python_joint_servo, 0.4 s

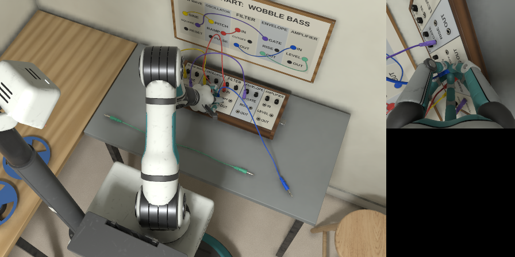R joints -21 44 119 -110 34 30, 611 73 901, 59 -34 -73, 2 91 -40, 10, tips 0 -17 147, 8 -5 144, 9 10 145, -5 8 144, -19 2 148. Torso joints 767. Base. Camera -238 -257 2347, 43 22 -88, 41 -91 -3
arm.servo_j([-0.369, 0.768, 2.073, -1.925, 0.598, 0.521])
arm.gripper.move(0.010)
arm.move_thumb(0.000, -0.017, 0.147)
arm.move_index(0.008, -0.005, 0.144)
arm.move_middle(0.009, 0.010, 0.145)
arm.move_ring(-0.005, 0.008, 0.144)
arm.move_little(-0.019, 0.002, 0.148)
torso.move(0.767)
base.move(0.000, 0.000, 0.000)

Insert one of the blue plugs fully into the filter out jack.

arm.servo_j([-0.288, 0.697, 2.022, -1.528, 0.371, -0.145])
arm.gripper.move(0.033)
arm.move_thumb(0.000, -0.025, 0.146)
arm.move_index(0.022, -0.007, 0.146)
arm.move_middle(0.014, 0.019, 0.146)
arm.move_ring(-0.015, 0.020, 0.146)
arm.move_little(-0.023, -0.007, 0.147)
